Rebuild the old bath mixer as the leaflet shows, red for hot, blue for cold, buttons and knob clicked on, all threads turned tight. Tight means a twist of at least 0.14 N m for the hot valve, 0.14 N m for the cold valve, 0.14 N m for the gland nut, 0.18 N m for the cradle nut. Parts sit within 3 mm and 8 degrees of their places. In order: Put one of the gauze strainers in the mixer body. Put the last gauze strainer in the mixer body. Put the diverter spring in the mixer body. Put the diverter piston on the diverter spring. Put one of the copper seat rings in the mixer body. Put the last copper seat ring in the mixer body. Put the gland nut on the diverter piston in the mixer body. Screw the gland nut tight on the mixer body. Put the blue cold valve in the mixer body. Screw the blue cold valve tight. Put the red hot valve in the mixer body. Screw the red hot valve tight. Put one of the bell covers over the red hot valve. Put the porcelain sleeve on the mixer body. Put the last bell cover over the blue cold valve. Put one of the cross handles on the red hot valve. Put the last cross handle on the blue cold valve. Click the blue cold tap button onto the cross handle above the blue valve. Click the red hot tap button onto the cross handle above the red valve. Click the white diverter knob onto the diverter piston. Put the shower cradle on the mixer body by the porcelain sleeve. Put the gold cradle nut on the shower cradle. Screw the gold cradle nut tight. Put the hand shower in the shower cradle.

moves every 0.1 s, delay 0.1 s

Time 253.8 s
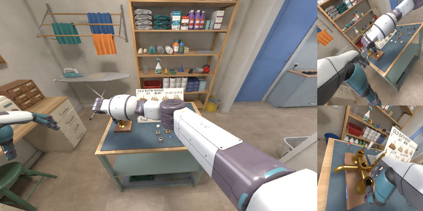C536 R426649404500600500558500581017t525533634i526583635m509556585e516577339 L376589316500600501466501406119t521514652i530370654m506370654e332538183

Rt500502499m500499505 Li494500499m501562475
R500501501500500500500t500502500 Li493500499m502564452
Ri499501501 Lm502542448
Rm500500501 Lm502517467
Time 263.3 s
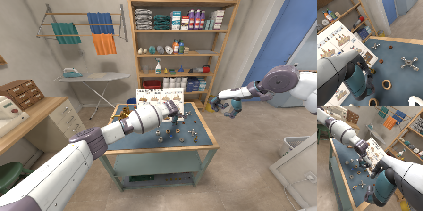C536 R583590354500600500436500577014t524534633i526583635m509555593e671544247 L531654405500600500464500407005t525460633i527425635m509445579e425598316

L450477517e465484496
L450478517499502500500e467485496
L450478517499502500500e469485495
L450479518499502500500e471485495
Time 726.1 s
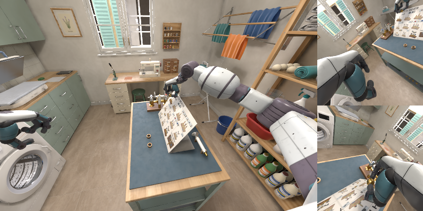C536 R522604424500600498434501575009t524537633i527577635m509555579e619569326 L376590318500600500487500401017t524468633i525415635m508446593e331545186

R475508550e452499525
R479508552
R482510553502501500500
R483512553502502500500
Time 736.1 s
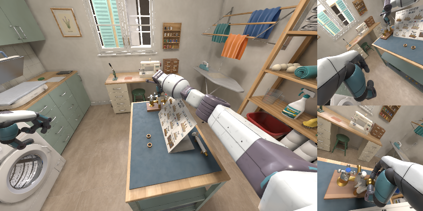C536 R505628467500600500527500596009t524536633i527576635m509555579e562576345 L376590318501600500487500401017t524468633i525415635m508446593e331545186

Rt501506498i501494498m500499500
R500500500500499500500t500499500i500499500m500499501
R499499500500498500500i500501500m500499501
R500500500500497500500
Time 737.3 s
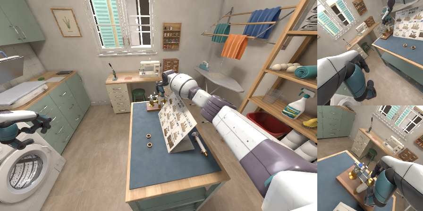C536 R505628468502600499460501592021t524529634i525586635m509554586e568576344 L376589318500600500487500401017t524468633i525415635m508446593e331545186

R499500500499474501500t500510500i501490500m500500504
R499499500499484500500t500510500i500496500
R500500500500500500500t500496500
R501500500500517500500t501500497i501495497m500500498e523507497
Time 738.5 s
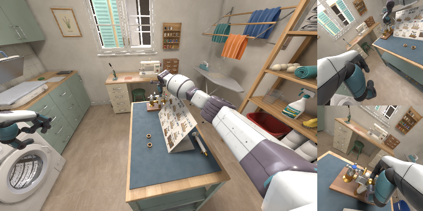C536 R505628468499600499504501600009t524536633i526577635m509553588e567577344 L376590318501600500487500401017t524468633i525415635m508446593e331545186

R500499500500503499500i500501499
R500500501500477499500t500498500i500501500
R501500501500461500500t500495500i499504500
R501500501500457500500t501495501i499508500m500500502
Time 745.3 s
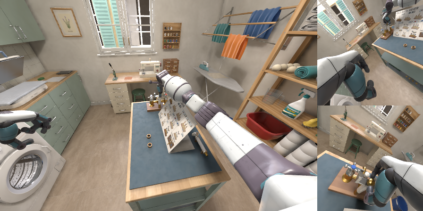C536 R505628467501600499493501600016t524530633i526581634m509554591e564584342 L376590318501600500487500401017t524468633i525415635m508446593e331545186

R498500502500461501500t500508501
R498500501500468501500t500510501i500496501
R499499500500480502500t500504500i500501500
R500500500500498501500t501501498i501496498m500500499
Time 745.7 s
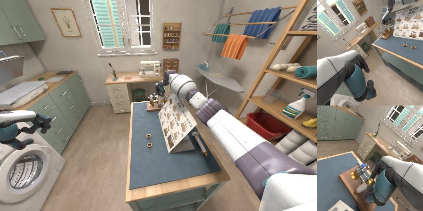C536 R505628468502600500443501582010t524536634i526578636m508554592e563581343 L376590318501600500487500401017t524468633i525415635m508446593e331545186

R501500501500517501500t501506495i502491495m500500497
R501500500499532500500t501511494i503486493m500500496
R501500499500539500500i502488495m500500496e502516494
R501499498500542500500t501513495i502487495m500500496
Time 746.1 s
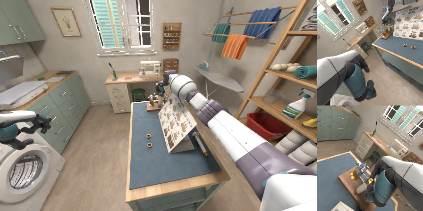C536 R505628468500600499458501591009t524536632i527577634m508554590e565583342 L376590318501600500487500401017t524468633i525415635m508446593e331545186

R501499498501545499500m501500496
R500499499500542499500m501500496
R500499499500528499500m500500496
R500499500500513499500
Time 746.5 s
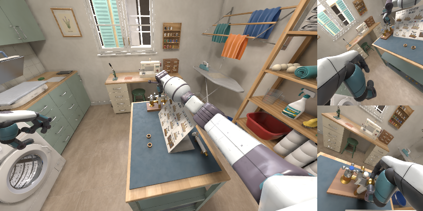C536 R505628467499600500516500599008t524536633i527576635m509554585e560586342 L376590318501600500487500401017t524468633i525415635m508446593e331545186

Rm500500496
hold
R501499500499500499500
Rm500502498
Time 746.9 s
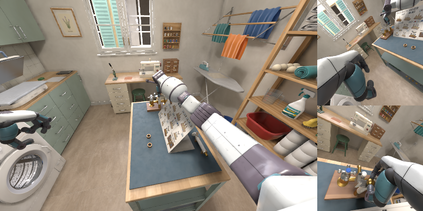C536 R505628467500600500527500596008t524536633i527576635m509554580e557586342 L376590318501600500487500401017t524468633i525415635m508446593e331545186

Rt502512495i502489494
Rt501505498i501495498m500501500
R500499500500498500500t500499500i499500500m500498501
Ri500501500
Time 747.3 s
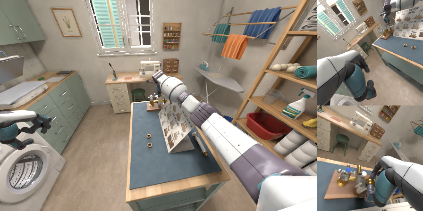C536 R506628467501600500528500596009t524536633i527576635m509556579e557585342 L376590318501600500487500401017t524468633i525415635m508446593e331545186

R500500500499497500500
R500500501499484500500t500499499i500501499
R499500501499466500500t500498499i500502499
R501501501500457501500t500494501i499507499m500500502
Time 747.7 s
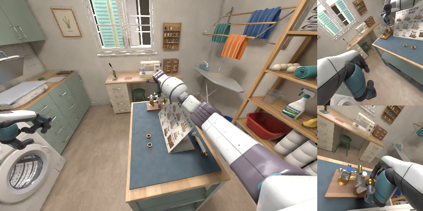C536 R505628467501600499518500598011t524534633i527578636m509554580e558586342 L376590318501600500487500401017t524468633i525415635m508446593e331545186

R500500501500456502500t500493500i499509500m500500507
R500500502500459502500t500504500i499501500m500501513
R498499502500461502500t500511500i499501501
R497499501500468501500i499500500
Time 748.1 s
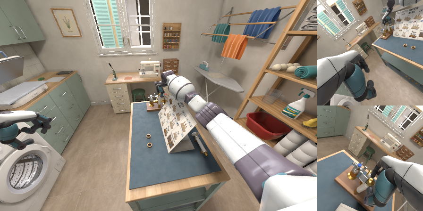C536 R505628468501600499460501592020t524529633i526585635m509554586e563585342 L376590318500600500487500401017t524468633i525415635m508446593e331545186

R498500500500481501500t500499499i500498499
R499499500500500501500t501502497i501492497m500500497
R501501500499520500500t501508495i502487495m500499496e507516495
R501500499499535500500t502511496i502489496e504526491
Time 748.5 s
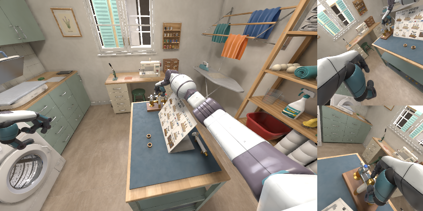C536 R505628468501600500435500576014t524535634i526583635m509555593e561581344 L376590318501600500487500401017t524468633i525415635m508446593e331545186

R500499499500542500500t502512496i502490497m500500496
R500498499501545499500t501505499i501495499m500500499
R500499499501547499500t500499500i500501500m500500502
R499500499501542499500m500500503
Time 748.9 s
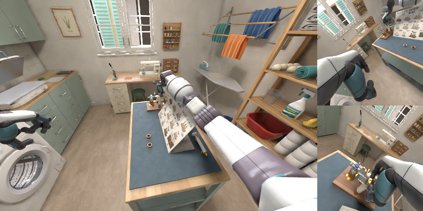C536 R505628467500600499486501599009t524537633i527577634m509554587e561589341 L376589318501600500487500401017t524468633i525415635m508446593e331545186

R499500500501527499500t500499499i499502499
R499500500500505498500t501499500
R501500501500479498500t501498500i500502500
R501500502500461499500t501497500i500502500
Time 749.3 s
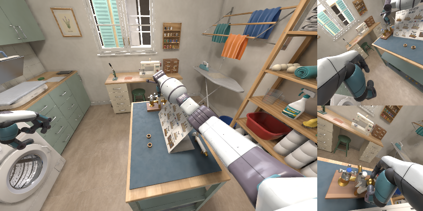C536 R505628467500600500524500597012t524535632i526579633m509554590e555589341 L376590318501600500487500401017t524468633i525415635m508446593e332545186

R501500502500455500500
R499499502499456501500t500501501i499501502m500500503
R499499501499459502500t500505501i500498503
R498499501500462502500t500509501
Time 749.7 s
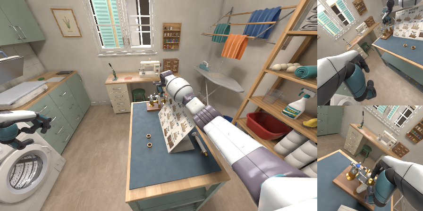C536 R505628468502600500475501597015t524532632i526581633m509554590e560588341 L376589318501600500487500401017t524468633i525415635m508446593e331545186

R498500501500474502500t500504500i501496501
R499499501t500498500i500498500
R500500500499510500500t500503497i500495497m500500498
R501500500500527500500t500509495i501491495m500499496
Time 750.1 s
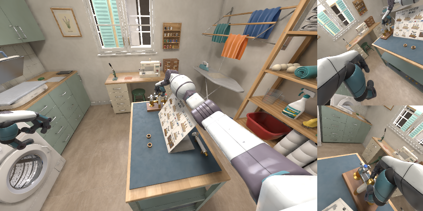C536 R505628468501600500436500576011t524536634i526579636m509554593e558583343 L376590318501600500487500401017t524468633i525415635m508446593e331545186

R501500499500538500500t501512495i502489495e504527490
R501499498501543500500t501510496i501492496m500500497
R500499498500546499500t500503499i500497499m500501501
R500499499501547499500t500499500i500501500m500501503
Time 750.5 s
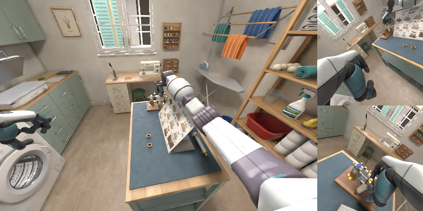C536 R505628467500600499477501597008t524537632i526577634m509553589e559591340 L376589318501600500487500401017t524468633i525415635m508446593e331545186

R500499499501536499500t500498500
R500499499501520499500i500501500
R500500501500493498500t501498500i500501500
R500501502499468499500t501497501i500503500
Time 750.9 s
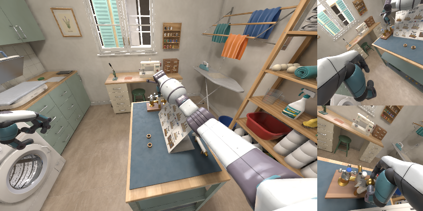C536 R505627467499600500526500597012t523534633i526579635m509554592e553592340 L376590318501600500487500401017t524468633i525415635m508446593e331545186

R501501502499455500500t500495501i499505500
R501500501500454501500t500496500
R500500501500457501500t500505500i500496501m500500501
R499500501500459501500t500510500i500496501
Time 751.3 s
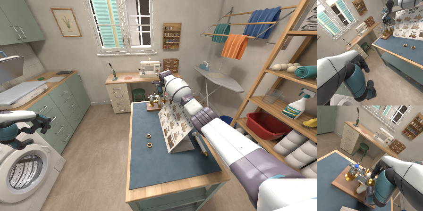C536 R505627468501600499475501597019t524530634i526583635m509554592e558591340 L376589318501600500487500401017t524468633i525415635m508446593e331545186

R497499501500467501500t500511500i501495500
R498499501500480501500t500503500i501495500
R499500500499500501500t500501498i501495498m500500499
R501500500499520501500t501507495i502491495m500499496
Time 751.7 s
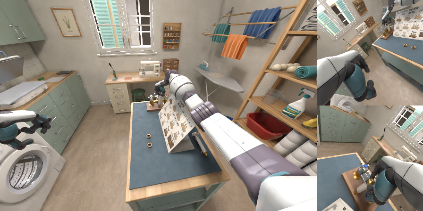C536 R505627468501600500435501576010t524536635i526579636m509554593e556584343 L376589318501600500487500401017t524468633i525415635m508446593e331545186

R501501499500534500500t501512493i502487493
R501499499501540500500i502489494m500500496
R501498498501543500500t502513495i502487495m500500496
R501498498500546500500m500500496e486502499
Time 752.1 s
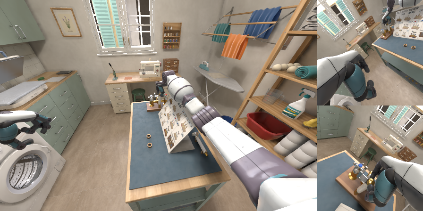C536 R505628467500600499470501595008t524536632i526577635m509554589e559591340 L376589318501600500487500401017t524468633i525415635m508446593e331545186

R500499499500543499500m500500496
R500499499500529498500m500500496
R500499499500513498500
R500499500500504499500m500500496
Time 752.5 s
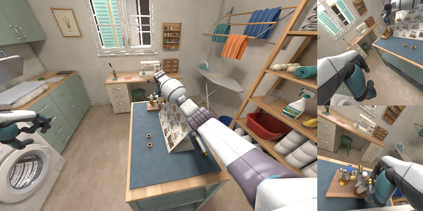C536 R505628467500600500524500597008t524536633i527576635m509554584e553591340 L376590318501600500487500401017t524468633i525415635m508446593e331545186

hold
hold
Rm500502498
hold
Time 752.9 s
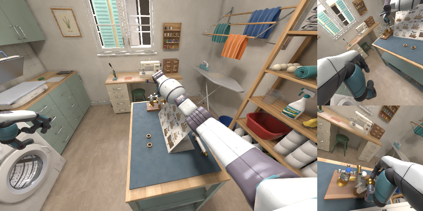C536 R505628467500600500528500596008t524536633i527576635m509554580e551591340 L376590318501600500487500401017t524468633i525415635m508446593e331545186

Re505494503
Re510489505
Re513484506
Re513483506
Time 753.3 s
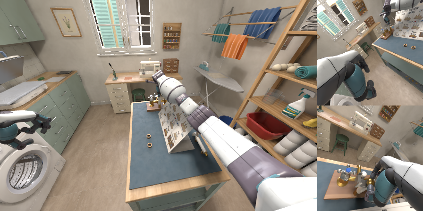C536 R505628467501600500528500596009t524536633i527576635m509556578e554589341 L376590318501600500487500401017t524468633i525415635m508446593e331545186

Re513482506
Re512482506
Re511480506
Re510480505
